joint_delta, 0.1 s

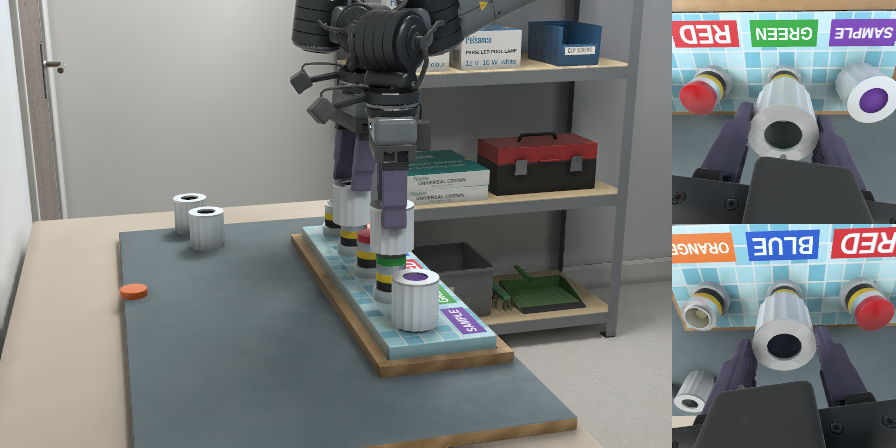R joints 5 9 -72 98 -63 -88 -54, 141 50 158, 11 -1 -99, -15 99 -3, 54. L joints -47 -9 -3 123 31 -73 134, 141 240 159, -1 0 -100, 19 98 0, 53. Torso joints 748. Base. Camera 467 1295 474, -22 -93 -29, -97 24 -1

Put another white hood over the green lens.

R516503482493510519507492 L500500500500500500500492 B500500500
